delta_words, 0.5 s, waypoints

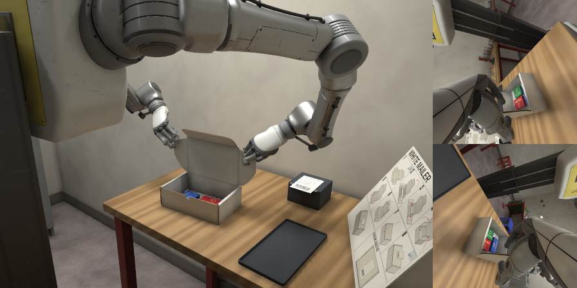R 120 443 1051, -36 76 54, -83 1 -56, 18, tips 16 27 122, 18 74 123, 7 47 81, -11 43 71. L -143 443 1207, 65 76 -5, 10 -2 99, 16, tips 16 -28 122, 18 -73 124, 7 -47 80, -11 -44 71. Base. Camera 618, 0 34 94, 100 -1 0

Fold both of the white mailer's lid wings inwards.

R left 3 down 9 away 8 tipaway 0 close 11t502508500i501492500m500500500r500500500 L right 9 down 8 away 2 tipaway 0 close 14t502490500i501509500m500500500r500500499 B500500500
